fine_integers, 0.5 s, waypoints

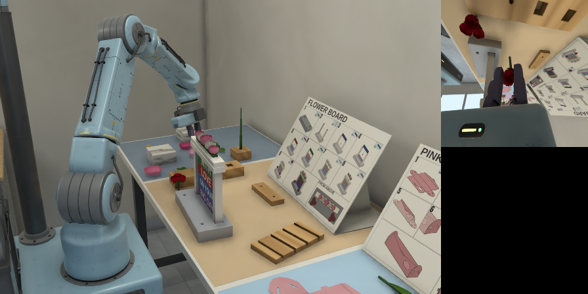R 454 346 165, 13 -28 -95, 92 40 1, 18. Base. Camera -44 -934 663, 38 85 -36, 91 -41 -1
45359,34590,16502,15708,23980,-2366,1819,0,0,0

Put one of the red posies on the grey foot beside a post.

34379,29884,16640,10068,26594,-1551,1282,4,-13,0
